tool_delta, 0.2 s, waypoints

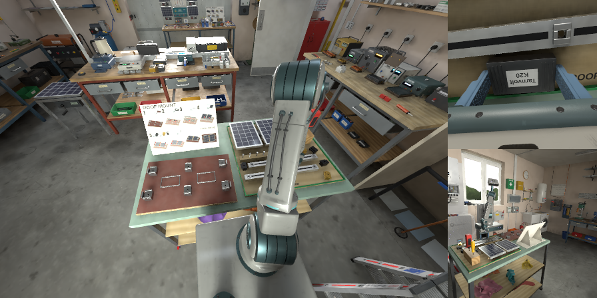R 282 706 382, 0 100 -1, 99 0 14, 90. Base. Camera 736, 0 76 65, 100 0 0

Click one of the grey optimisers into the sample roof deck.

R500500500500500500489 B500500500
